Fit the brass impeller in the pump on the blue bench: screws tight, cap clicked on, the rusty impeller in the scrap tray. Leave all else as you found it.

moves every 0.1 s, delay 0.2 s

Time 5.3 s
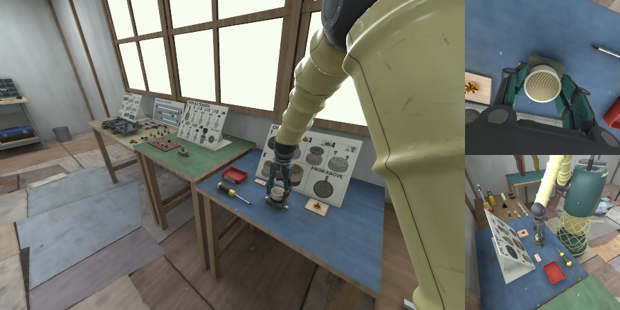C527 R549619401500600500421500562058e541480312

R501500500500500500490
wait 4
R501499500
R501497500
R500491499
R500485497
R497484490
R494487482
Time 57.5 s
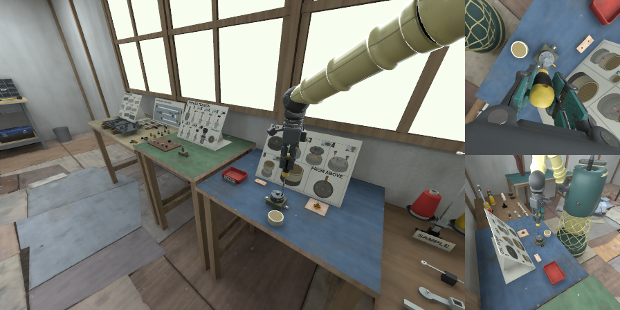C527 R552579397500600501504499600031e592472295

R501503499500440501500e544527510
R502503499499440501500
R502503500499442501500e538530510
R502503500499443501500
R502503501499443501500e530529510
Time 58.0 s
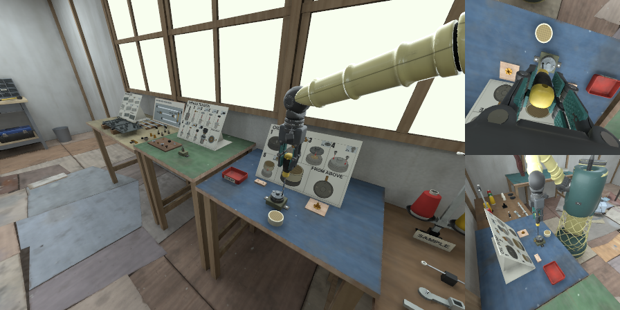C527 R553579397501600500417500556031e610483298

R501503501499443501500
R501503501500444501500e524527510
R501503501500445501500
R501503501500446501500e519525509
R501503502500446501500
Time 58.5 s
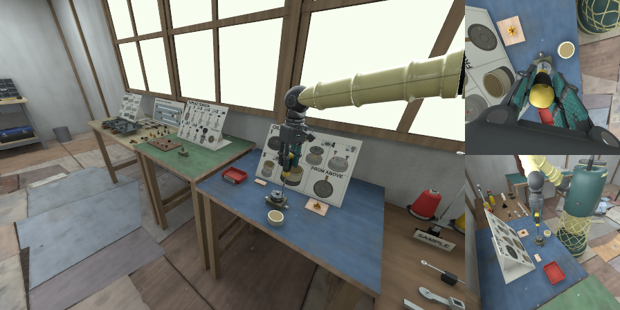C527 R553579397501600500411501455031e624496303

R500503502500446501500e515524509
R500503502500446501500
R499503502500446501500e511521508
R499503501500446500500
R499503501500446500500e509520508
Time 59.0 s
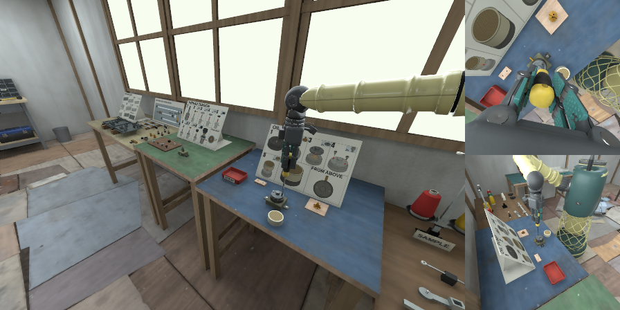C527 R553579398500600500491500400031e632508307

R499503501500446501500
R499503500500446501500e509520507
R499503500500446501500
R498503500500446501500
R499503500500460501500e505514505
